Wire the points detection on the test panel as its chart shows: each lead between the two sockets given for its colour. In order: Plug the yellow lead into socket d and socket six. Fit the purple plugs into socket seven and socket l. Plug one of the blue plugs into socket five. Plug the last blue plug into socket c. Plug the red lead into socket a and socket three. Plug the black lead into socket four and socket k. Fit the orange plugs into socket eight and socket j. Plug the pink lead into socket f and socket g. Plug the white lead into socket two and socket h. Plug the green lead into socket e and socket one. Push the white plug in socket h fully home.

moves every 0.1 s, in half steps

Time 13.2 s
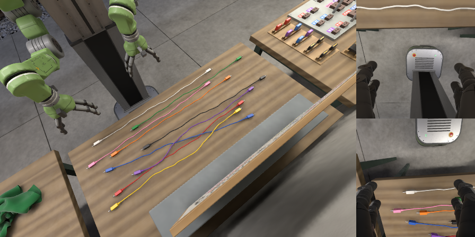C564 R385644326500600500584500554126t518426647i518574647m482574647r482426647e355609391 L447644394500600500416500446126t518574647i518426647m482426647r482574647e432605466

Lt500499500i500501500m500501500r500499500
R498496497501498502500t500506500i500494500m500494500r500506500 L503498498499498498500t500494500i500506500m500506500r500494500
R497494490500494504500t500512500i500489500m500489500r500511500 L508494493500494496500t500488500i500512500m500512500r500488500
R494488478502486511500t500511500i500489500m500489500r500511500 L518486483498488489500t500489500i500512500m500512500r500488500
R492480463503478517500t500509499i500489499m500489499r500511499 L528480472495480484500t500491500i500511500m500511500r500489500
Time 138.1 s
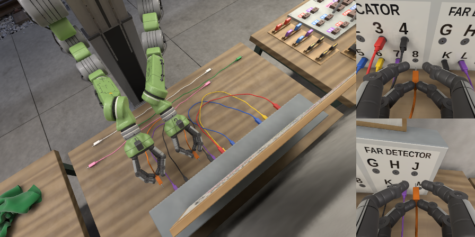C564 R470642269543550425419486444020t518482646i518518646m482510645r482492644e398626377 L502655291551551431419500441020t518518647i518482647m482491644r482509644e462628412

R519506477 L521536476
R513506483 L517518481
R507504491 L510504489
hold
hold
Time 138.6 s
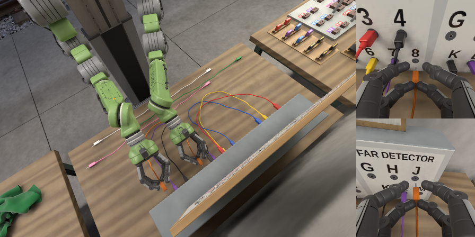C564 R473644264543550425419486444020t518482646i518518646m482510645r482492644e401625373 L505661287551551430419500441020t518518647i518482647m482491644r482509644e463627408

hold
hold
R501498502
L503500501
R501498502 L503500501
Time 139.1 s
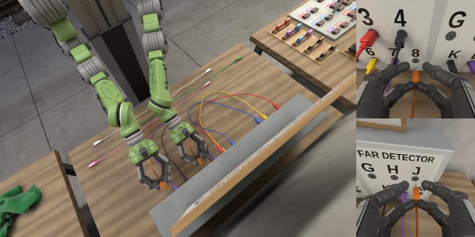C564 R473643264543550425419486444020t518482646i518518646m482510645r482492644e401625373 L505660287551551430419500441020t518518647i518482647m482491644r482509644e464627407

hold
hold
R504498500 L502498499496500498500
R509498495 L505498497492502495500
R512496488 L508498493488502491500
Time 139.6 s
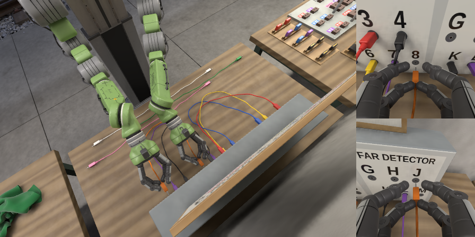C564 R474643263543550425419486444020t518482646i518518646m482510645r482492644e402625372 L506660286551547428419500442020t518518647i518482647m482491644r482509644e464628408

R512498486503498501500 L511496491484500489500
R511496487 L510498489489500493500
R508498490500500500500 L508498490
L506496494
hold
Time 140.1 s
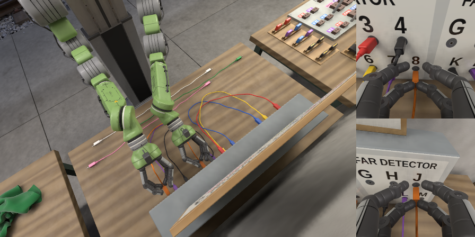C564 R476643261543551426419486443020t518482646i518518646m482510644r482492644e404623369 L507660284553541426419500442020t518518647i518482647m482491644r482509644e464629407

hold
hold
R503498498
R504498495 L504498495
R510498489 L510498489
R515500482 L515498482
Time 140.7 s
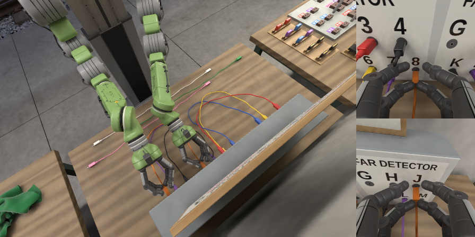C564 R477643260543551426419486443020t518482646i518518646m482510644r482492644e404623368 L508660283553541426419500442020t518518647i518482647m482491644r482509644e464628406

R519502477 L519500477
R521502473 L521502473
R523502468 L523504472
R523504468 L521506473
R523504468
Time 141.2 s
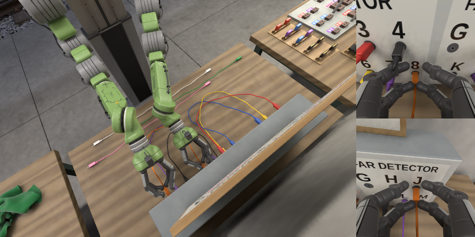C564 R477643259543552426419486443020t518482646i518518646m482510643r482492643e407621365 L509659281553541426419500442020t518518647i518482647m482490643r482508643e466624401

R520504472 L518506480
R511502484 L509506492
R502502496 L500506504
R503502498 L500506504497500499500
L502504503
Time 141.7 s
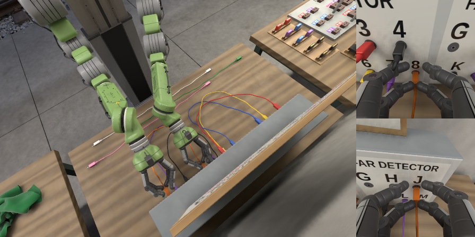C564 R477643260543552426419486443020t518482646i518518646m482510643r482492643e405622367 L509659282553540426419499442020t518518647i518482647m482491644r482509643e465627404

R506498494
hold
hold
R510500489
R513500483
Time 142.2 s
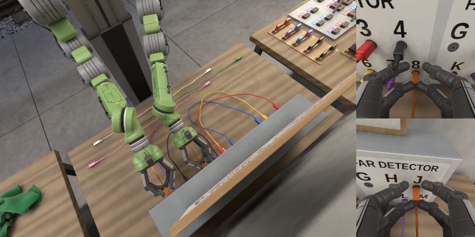C564 R477643259543551426419486443020t518482646i518518646m482510643r482492643e405622367 L509659282553540425419500442020t518518647i518482647m482491644r482509644e465627404

R517500478
R517502478
R519498477
R520498474
hold
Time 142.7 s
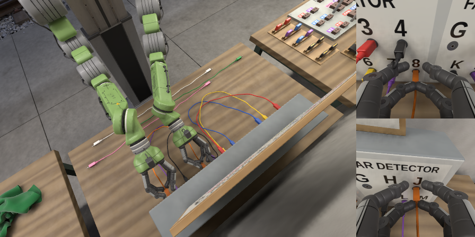C564 R478644259542553426419486443020t518482646i518518646m482511643r482492642e407621365 L508659283553540425419500442021t518518647i518482647m482495642r482506643e465627404

R517498478
R508498490
R501496502
R499496503
hold
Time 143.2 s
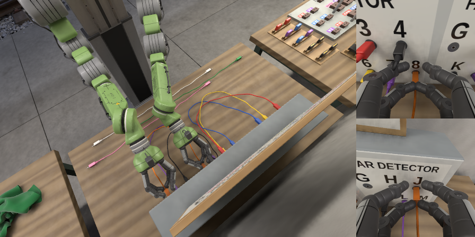C564 R477643259543551426419486443020t518482646i518518646m482510644r482492643e405622367 L509660282553540426419499442020t518518647i518482647m482495642r482506642e465627405

hold
Rm500507503r500493502 Lm500490504r500510504
R503498501m500510504r500486504 L501502502m500487505r500512505
R494496510m500512504r500484504 L495500512
R484498524r500489502 L489498525m500489504r500513504
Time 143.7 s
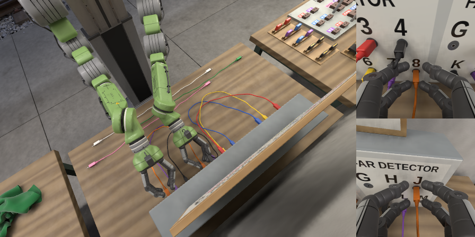C564 R477643260543551426419486443020t518482646i518518646m482519647r482480647e405623368 L508660283553540426419500442020t518518647i518482647m482484647r482515646e464628406

R461494544500504500500m500501500r500499500 L478488553500496500500m500495501r500506501
R439490559499510498500m500498499 L468474579500490500500m500499500r500502500
R424490561499516498500 L474466599500482500500r500499500
R417494551499522498500 L486462603500476500500
R416500535499528498500m500499500r500501500 L504462602501472502500
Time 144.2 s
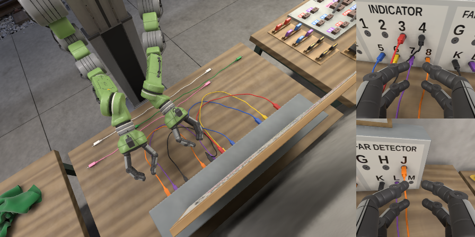C564 R459642272535550420412487454020t518482646i518518646m482519647r482481647e395629381 L503653304562541433427499432020t518518647i518482647m482482647r482518647e460636421

R416504524499532498500r500501500 L517464597499466503500
R417506516501534497500 L525466594499462503500
R417504512500536496500 L528470595501460502500
R417502512498538497500 L528476595501460502500
R418500511499538498500 L529480592501460502500
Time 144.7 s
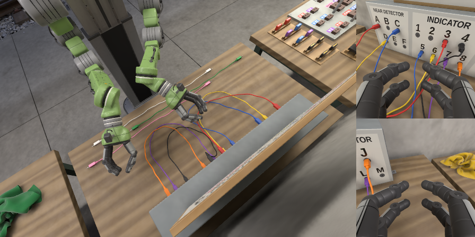C564 R438643275511549413402490482020t518482646i518518646m482518647r482482647e388632390 L510646329579543455451498413020t518518647i518482647m482482647r482518647e458637431

R423500511499538498500 L528486588502460503500
R426500509498538497500 L531490584502460503500
R431502508498540497500 L529492581501458502500
R433502509499540498500 L525494578501458502500
R434500511499538498500 L523496575501460502500
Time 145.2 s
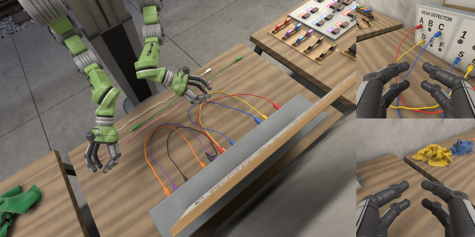C564 R419643277484548414401493514020t518482646i518518646m482518647r482482647e386633393 L517644350588545484483497401020t518518647i518482647m482482647r482518647e458636434

R438500513501538497500 L521498571502460503500
R441500514500538496500 L518500570502460503500
R444500515498538497500 L514500568499460503500
R447504517499538498500 L511504563501460502500
R452506517499538498500 L509508559502458503500
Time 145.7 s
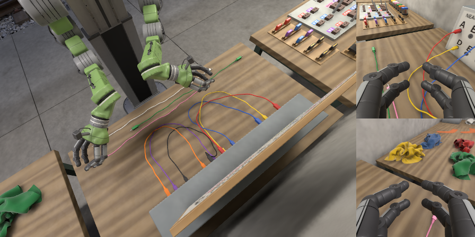C564 R404644281459548423411496545020t518482646i518518646m482518647r482482647e387633392 L521644367587547513517498401020t518518647i518482647m482482647r482518647e459634434

R457512518499538498500 L508512553502458503500
R460518519498538497500 L504518551501460502500
R467524519500536496500 L501524546501462502500
R470532520501536497500 L498532540499462503500
R477542516501534497500 L498542532500462504500
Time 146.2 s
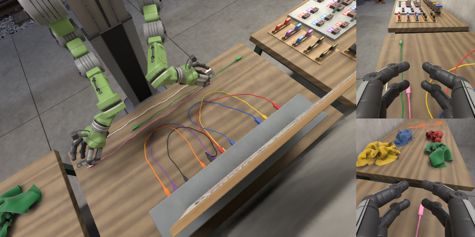C564 R394651286438549439429499571020t518482646i518518646m482518647r482482647e389632388 L521651379576549542549498413020t518518647i518482647m482482647r482518647e461630430

R483550515499532498500 L498550524500466504500
R490548511499524498500 L500546516501474502500
R497536506499516498500 L501536509501484502500
R499518503 L500516504
L498506504498498501500
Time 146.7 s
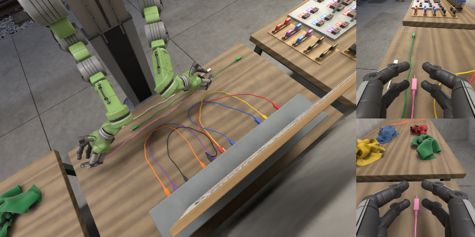C564 R392660287430550449441500581020t518482646i518518646m482518647r482482647e392633383 L521660382568550554563500422020t518518647i518482647m482482647r482518647e464628424

L498498504
hold
R499498503
Re502488496
hold
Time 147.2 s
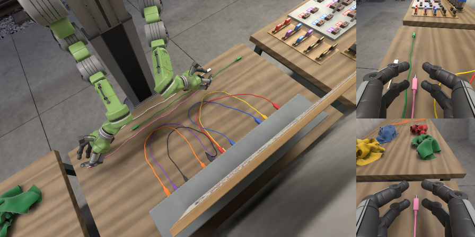C564 R392660287430550449441500581020t518482646i518518646m482518647r482482647e392633383 L520660382568550554563500422020t518518647i518482647m482482647r482518647e464628424

hold
R501502502500502500500 L499504503
R501510502500504500500 L499512503500502500500
R503522501500506500500 L499524503500504500500
R504534502500508500500 L499534505500506500500
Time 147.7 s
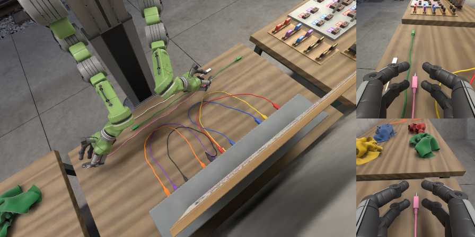C564 R392663287428550451444500583020t518482646i518518646m482518647r482482647e393633382 L520663382568550553561500421020t518518647i518482647m482482647r482518647e464630425

R504538502500508500500 L499540505
R501538502500506500500 L500538504
R501528502 L499528503500502500500
R499518503 L499518503
hold
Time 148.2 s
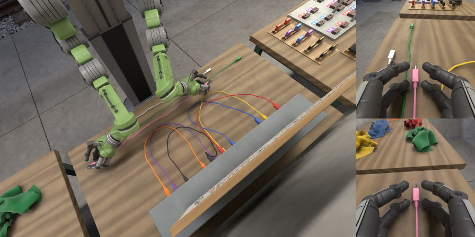C564 R393671287426550454447500585020t518482646i518518646m482518647r482482647e395634380 L520671383570550552560500420020t518518647i518482647m482482647r482518647e463635426

R499500503
hold
hold
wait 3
R498498504 L498500504
hold
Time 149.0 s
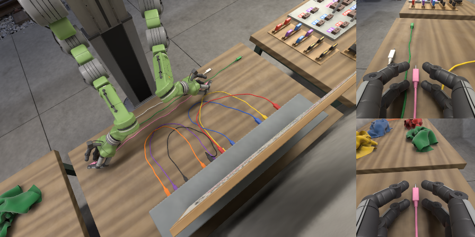C564 R393671288427550454447500585020t518482646i518518646m482518647r482482647e395635380 L520671383570550552560500420020t518518647i518482647m482482647r482518647e463636427

hold
hold
Lm500505500r500495500
hold
hold
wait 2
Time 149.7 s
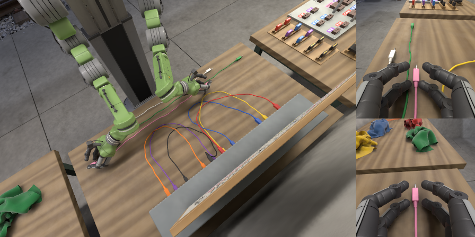C564 R392671288427550454447500585020t518482646i518518646m482518647r482482647e395635380 L520671383570550552560500420020t518518647i518482647m482486647r482513647e463636427

hold
hold
hold
hold
Lm500517493r500484493
Lm500518492r500482492
Lm500518491r500482491
Lm500517491r500483491
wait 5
Rm500483494r500516494
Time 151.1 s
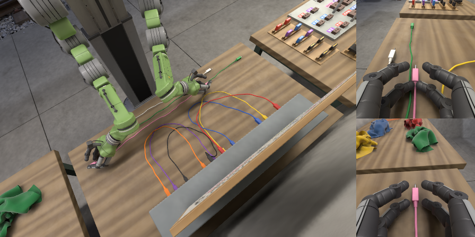C564 R392671288427550454447500585020t518482646i518518646m482518647r482482647e395635380 L520671383570550552560500420020t518518647i518482647m482491645r482508645e463636427

Rm500482492r500518492
Rm500482492r500518492
Rm500483491r500517491
hold
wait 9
R500484500 L501484502
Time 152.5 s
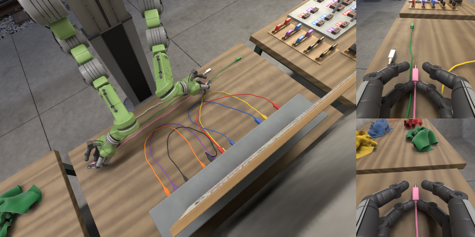C564 R392671288427550454447500585020t518482646i518518646m482509643r482491643e395635380 L520671383570550552560500420020t518518647i518482647m482491645r482508645e463636427

R501466502 L501466502
R502436503500496500500 L502438503500504500500
R502416508500488500500 L505418509500510500500
R510412513500478500500 L512414512500522500500
R519426517500470500500 L516428511502530499500
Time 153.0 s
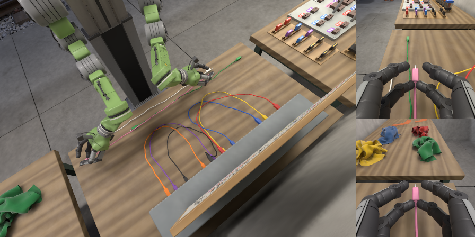C564 R394654289432550446438500578020t518482646i518518646m482509643r482491643e393631384 L522654384575550544550500414020t518518647i518482647m482491645r482508645e462631431

R535446508500464500500 L525448499503534498500
R548458495498462501500 L535460481503536498500
R561468481500462500500 L543466463502538499500
R573470474500462500500 L546470452502538499500
R577474473500462500500 L545472446501538497500
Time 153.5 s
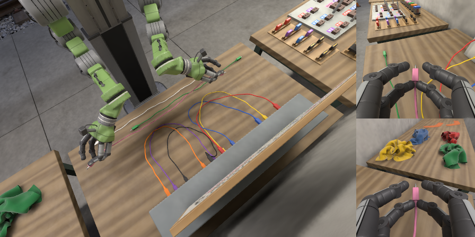C564 R409644285453550427416500554020t518482646i518518646m482509643r482491643e391631389 L532644375585549519521502402020t518518647i518482647m482491645r482508645e463635436

R577476480500460500500 L541478448501538497500
R576480488499460498500 L533482450500540500500
R576484495499460498500 L527486456502540499500
R576490499500460500500 L521488457502540499500
R576492504500460500500 L518492459502540499500
